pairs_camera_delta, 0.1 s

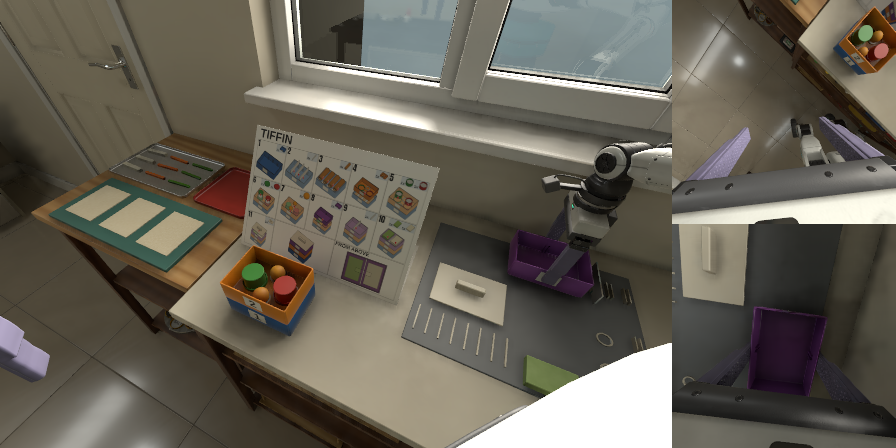R 488 81 687, 1 72 70, 44 -63 64, 109. L -348 151 261, 0 72 70, 91 -28 29, 128. Base. Head -24 44. Camera 585, 0 -72 -70

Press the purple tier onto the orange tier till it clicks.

R: position x=-14 y=-6 z=-23 rotation rx=+0.1 ry=+0.0 rz=+0.0 grip=-10 | L: position x=+0 y=+0 z=+0 | base forward=+0 left=+0 turn_left=+0.0 | head pan=+0.1 tilt=+0.0
